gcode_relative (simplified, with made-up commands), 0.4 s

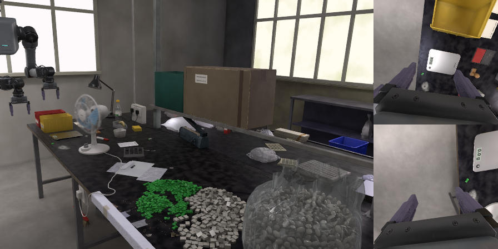R 384 67 243, 0 0 -100, 0 100 0, 94. L 232 314 312, 0 0 -100, 0 100 0, 94. Base. Camera 2690 -287 697, -75 61 -24, 62 78 3

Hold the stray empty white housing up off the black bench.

M100 (base) 52.4 9.7 7.6
